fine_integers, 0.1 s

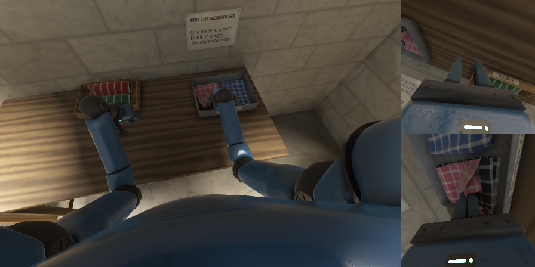R 678 -202 70, 64 0 -77, -77 -1 -64, 8. L 545 201 177, 37 -24 -90, 0 97 -26, 30. Base. Camera 94 -13 770, 47 -9 -88, -19 -98 0
67813,-20244,7031,-18301,18166,-6559,775,54514,20061,17692,-668,27358,-3618,3010,0,0,0

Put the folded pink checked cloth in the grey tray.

67234,-20228,6002,-18314,18243,-6447,549,54510,20076,17690,-668,27357,-3618,3010,-10,17,0
